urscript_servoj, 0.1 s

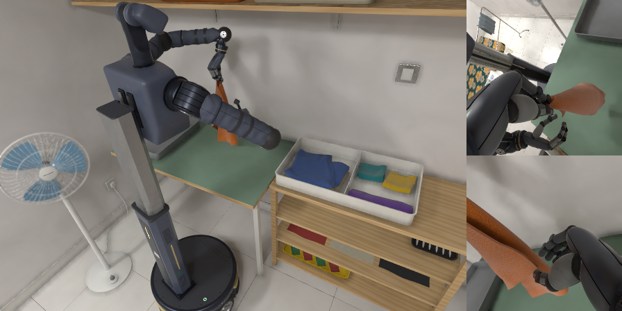R joints 44 34 -81 94 3 -12 123, 521 43 1071, -4 88 -47, 100 4 0, 24, tips 15 28 124, 21 67 125, 4 67 125, -13 67 121, -27 69 109. L joints 97 25 -94 77 113 -108 -148, 532 133 1266, 20 -16 -97, 91 -33 24, 0, tips 17 -42 126, 25 -53 127, 3 -48 126, -13 -47 122, -28 -49 110. Torso joints 937. Base. Camera -480 -988 1880, 55 58 -60, 68 -73 -9
servoj([0.7699, 0.6006, -1.4071, 1.6486, 0.0565, -0.2138, 2.1475]) # right
rq_move(192) # right
set_thumb([0.015, 0.028, 0.124]) # right
set_index([0.021, 0.067, 0.125]) # right
set_middle([0.004, 0.067, 0.125]) # right
set_ring([-0.013, 0.067, 0.121]) # right
set_little([-0.027, 0.069, 0.109]) # right
servoj([1.7017, 0.4390, -1.6439, 1.3426, 1.9714, -1.8799, -2.5818]) # left
rq_move(255) # left
set_thumb([0.017, -0.042, 0.126]) # left
set_index([0.025, -0.053, 0.127]) # left
set_middle([0.003, -0.048, 0.126]) # left
set_ring([-0.013, -0.047, 0.122]) # left
set_little([-0.028, -0.049, 0.110]) # left
set_torso([0.937])
set_base([0.000, 0.000, 0.0000])

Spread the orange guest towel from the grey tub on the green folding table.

servoj([0.7644, 0.5717, -1.4023, 1.6379, 0.0535, -0.2310, 2.1410]) # right
rq_move(202) # right
set_thumb([0.015, 0.030, 0.124]) # right
set_index([0.021, 0.066, 0.125]) # right
set_middle([0.004, 0.066, 0.125]) # right
set_ring([-0.013, 0.066, 0.121]) # right
set_little([-0.027, 0.068, 0.109]) # right
servoj([1.7021, 0.4392, -1.6439, 1.3435, 1.9713, -1.8801, -2.5816]) # left
set_thumb([0.017, -0.068, 0.116]) # left
set_index([0.020, -0.037, 0.120]) # left
set_middle([0.005, -0.041, 0.122]) # left
set_ring([-0.013, -0.048, 0.122]) # left
set_base([0.000, 0.000, 0.0001])
